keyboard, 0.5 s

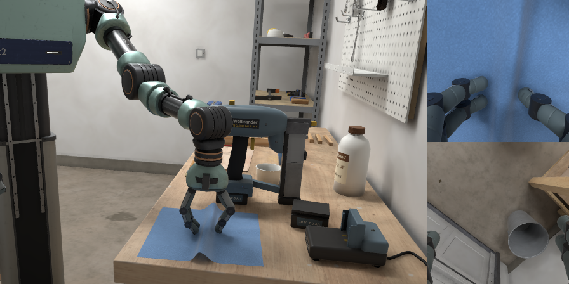R -372 202 481, 0 100 0, 80 0 60, 126, tips 0 -75 146, 12 74 147, -12 74 147. L -5 381 763, -2 100 0, 100 2 -7, 33, tips 0 31 144, 12 -19 146, -12 -19 146. Camera 397, 1 24 97, 100 -4 0

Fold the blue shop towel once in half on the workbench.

L> x6 thumb 0 1 0 index 0 6 1 middle 0 6 1
